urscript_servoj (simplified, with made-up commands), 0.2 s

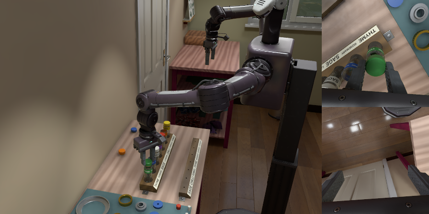R joints 162 57 -146 119 -84 33 136, 397 -319 365, 0 0 -100, 0 100 0, 110. L joints 110 76 -127 95 -71 3 79, 428 457 139, 1 0 -100, 49 87 0, 33. Torso joints 873. Base. Camera -45 1392 912, 36 -82 -44, -91 -41 1
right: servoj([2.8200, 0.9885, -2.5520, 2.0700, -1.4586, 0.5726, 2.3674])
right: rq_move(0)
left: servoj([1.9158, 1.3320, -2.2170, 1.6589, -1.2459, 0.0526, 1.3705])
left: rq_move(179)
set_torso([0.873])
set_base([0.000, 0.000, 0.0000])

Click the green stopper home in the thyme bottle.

left: servoj([1.8980, 1.3194, -2.2207, 1.6539, -1.2323, 0.0476, 1.3780])
left: rq_move(255)
set_base([0.000, 0.000, -0.0003])
